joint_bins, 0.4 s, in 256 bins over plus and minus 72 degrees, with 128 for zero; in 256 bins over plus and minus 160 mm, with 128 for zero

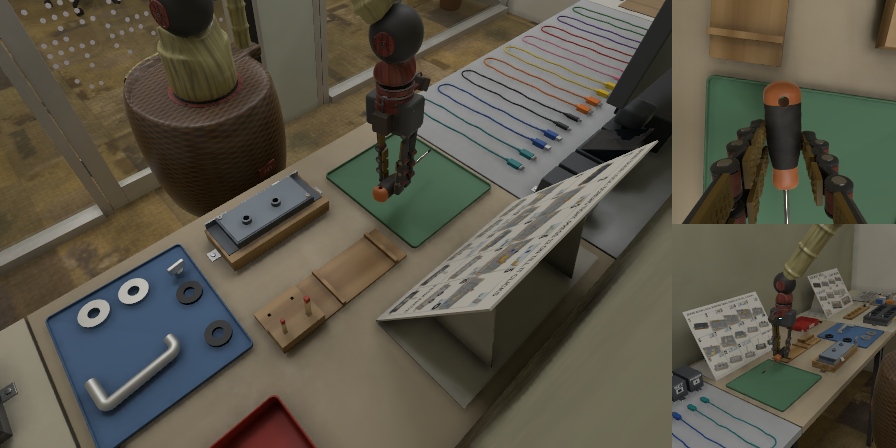R joints -2 8 34 100 -2 33 96, 564 14 914, 11 -2 -99, -99 4 -11, 31. Torso joints 192. Base. Camera 826 -517 1479, -39 50 -77, 80 60 -1

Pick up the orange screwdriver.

121 133 133 128 124 118 152 43 128 128 128 128
